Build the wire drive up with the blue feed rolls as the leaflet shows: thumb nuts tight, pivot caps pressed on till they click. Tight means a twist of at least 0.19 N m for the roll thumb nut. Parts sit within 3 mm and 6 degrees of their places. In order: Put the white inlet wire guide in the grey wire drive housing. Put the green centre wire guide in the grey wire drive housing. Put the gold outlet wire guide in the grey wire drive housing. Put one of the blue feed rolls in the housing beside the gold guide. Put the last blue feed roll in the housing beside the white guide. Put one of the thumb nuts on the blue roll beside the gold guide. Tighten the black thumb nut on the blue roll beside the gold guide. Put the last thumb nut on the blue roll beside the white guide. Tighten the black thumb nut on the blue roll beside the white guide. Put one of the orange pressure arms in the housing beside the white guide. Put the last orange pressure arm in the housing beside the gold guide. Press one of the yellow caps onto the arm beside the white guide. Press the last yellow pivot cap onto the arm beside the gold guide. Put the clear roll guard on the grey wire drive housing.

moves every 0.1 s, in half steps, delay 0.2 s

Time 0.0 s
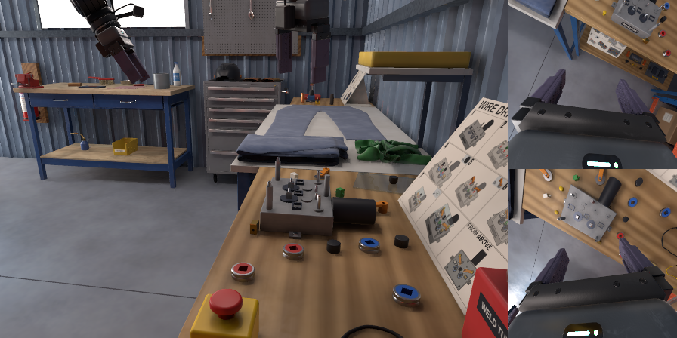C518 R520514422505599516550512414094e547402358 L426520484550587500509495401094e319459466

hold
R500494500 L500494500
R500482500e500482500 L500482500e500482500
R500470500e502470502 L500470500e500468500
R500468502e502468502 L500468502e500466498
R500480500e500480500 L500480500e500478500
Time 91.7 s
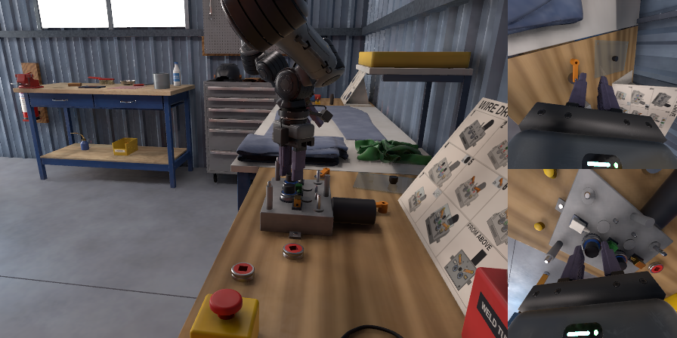C518 R520574450500600500556500417030e501487379 L544555507561579490567442454024e488463581

hold
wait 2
R502500500500544500500
R500500502500590500500e453526502
R502500502500608498500
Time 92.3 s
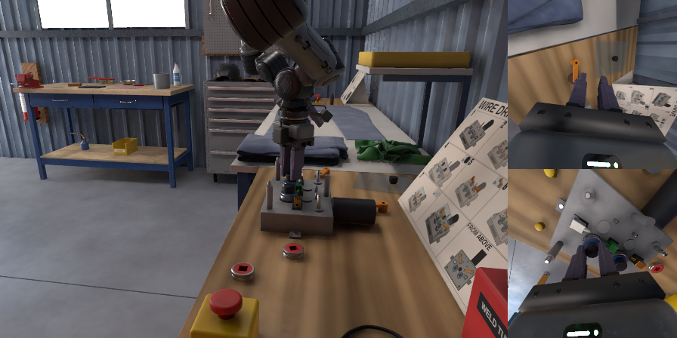C518 R520574450500600500552500415025e500488379 L544555507561579490567442454024e488463581

R502500502502608500500
R502500502502608500500
R502500502500608500500e433528512
R502500502500608500500
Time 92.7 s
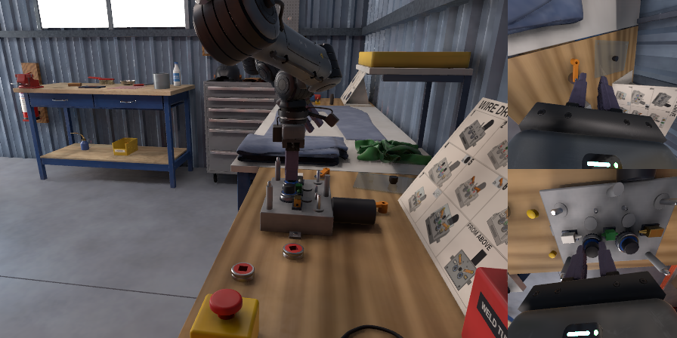C518 R520574450500600500475500403025e487495381 L544555507561579490567442454024e488463581

R502500502502606500500
R502500502502606498500
R502500500500606500500
R502500500500608500500
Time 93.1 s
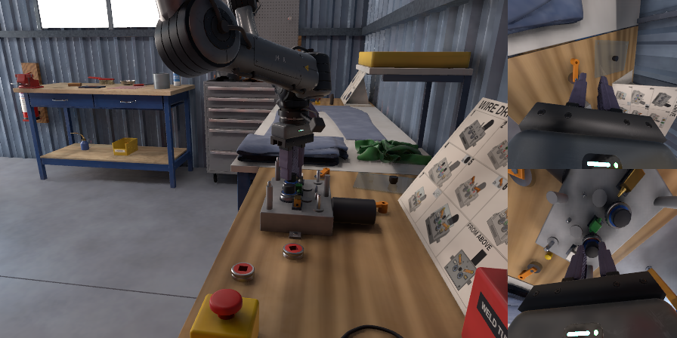C518 R520574450500600501412500453025e473499384 L544555507561579490567442454024e488463581

R502500500502608500500
R502500500502606500500
R502498500500606500500
R502498500500606500500
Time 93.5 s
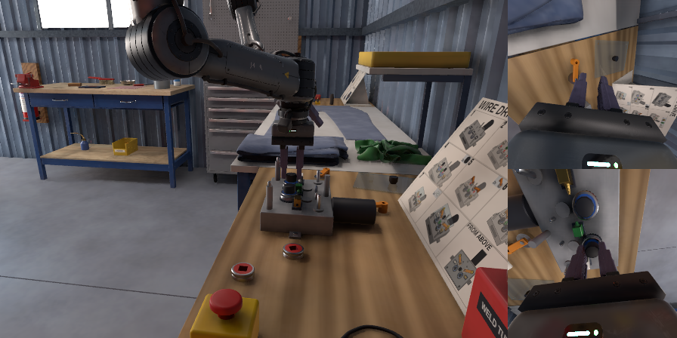C518 R521574450501600501406500533025e464500386 L544556507561579490567442454024e488463581

R502498500500606500500
R500498500500606500500
R500498500502608500500
R500498500502606500500
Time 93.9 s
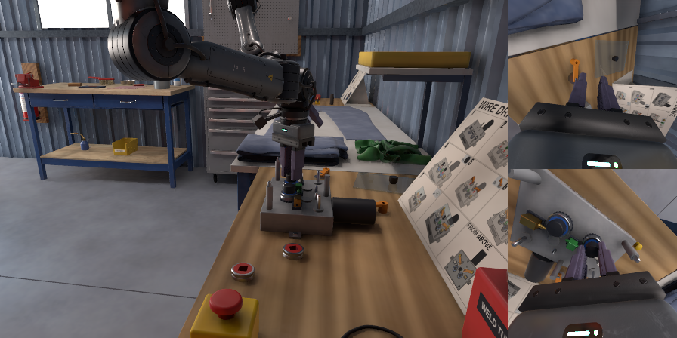C518 R521574450501600500459500591025e458501387 L544555507561579490567442454024e488463581

R500498500500606500500
R500498500500606500500
R500498500502606500500
R500498500502606500500
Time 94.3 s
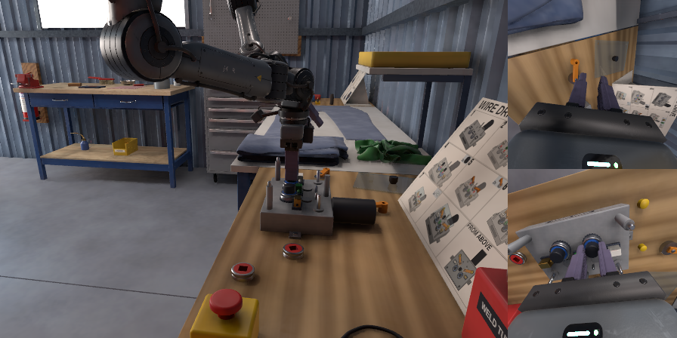C518 R521574450501600500539500592025e455501390 L544555507561579490567442454024e488463581

R500498500500606500500
R500498500500606500500
R500498500500608500500
R500498500502608500500e494496533
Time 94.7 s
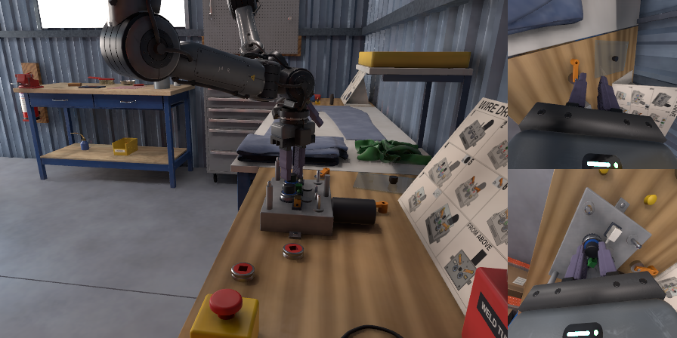C518 R521574450500600499594500535025e454501396 L544555507561579490567442454024e488463581

R500498500502600500500
R500498500500560500500
R500498500500520500500
hold
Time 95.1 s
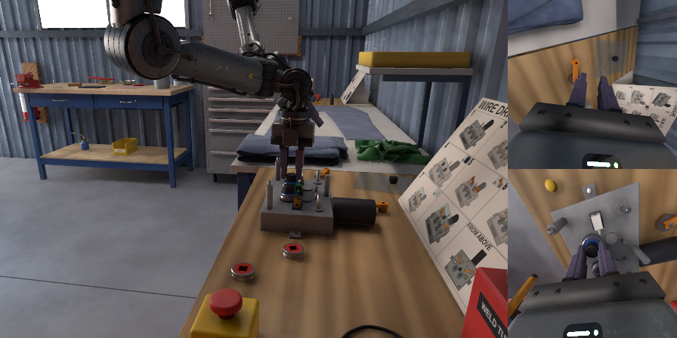C518 R520574450500600500592500461025e453500403 L544555507561579490567442454024e488463581

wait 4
R500496500
hold
hold
R500496500500500500514
